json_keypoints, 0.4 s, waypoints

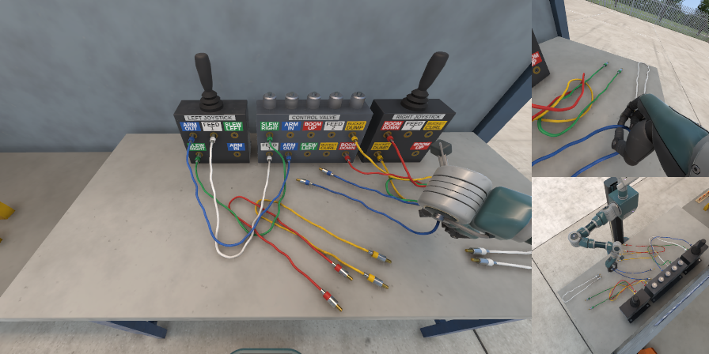R 402 -407 83, 36 -3 -93, -13 -99 -2, 0, tips 19 36 106, 19 52 108, 6 45 63, -11 43 56, -22 42 51. Base. Head 0 47. Camera 131 -5 519, 68 0 -73, 0 -100 0
{"arm": {"points": [359.8, -404.0, 194.6, 403.8, -397.3, 82.7, 401.1, -417.1, 82.3], "thumb": [18.7, 36.5, 106.0], "index": [19.5, 52.1, 107.9], "middle": [6.3, 44.9, 62.6], "ring": [-10.5, 43.0, 56.2], "little": [-22.0, 41.9, 51.1]}, "base": [0.0, 0.0, 0.000], "head": [0.000, 0.821]}

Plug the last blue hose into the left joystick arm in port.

{"arm": {"points": [344.4, -441.6, 144.9, 381.7, -433.9, 30.7, 379.0, -453.7, 30.2], "thumb": [19.1, 50.7, 98.0], "index": [21.8, 37.8, 98.6], "middle": [6.3, 44.7, 63.2], "ring": [-10.7, 43.3, 56.1], "little": [-21.4, 41.4, 51.8]}}
